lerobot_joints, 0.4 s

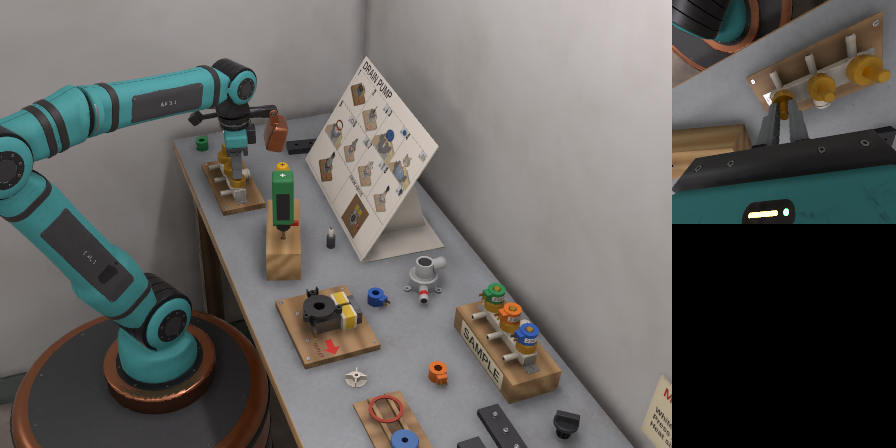R joints -1 -31 133 0 78 38, 336 3 82, 0 0 -100, 61 79 0, 13. Camera -685 -1194 1112, 60 53 -60, 67 -74 2
{"j1.pos": -0.6, "j2.pos": -31.3, "j3.pos": 132.9, "j4.pos": 0.2, "j5.pos": 78.5, "j6.pos": 38.5, "grip.pos": 12}

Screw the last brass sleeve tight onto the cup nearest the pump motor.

{"j1.pos": -0.6, "j2.pos": -31.4, "j3.pos": 133.3, "j4.pos": 0.1, "j5.pos": 77.9, "j6.pos": 97.6, "grip.pos": 0}
